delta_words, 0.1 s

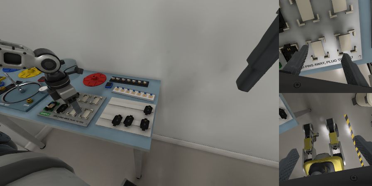R 184 74 81, 0 100 0, 91 0 -42, 110. L -282 355 307, -1 100 0, 76 1 -65, 65. Base. Head 25 42. Camera 408, 0 67 74, 100 0 0

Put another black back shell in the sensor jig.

R right 0 L right 43 near 10 cw 15 B500500500
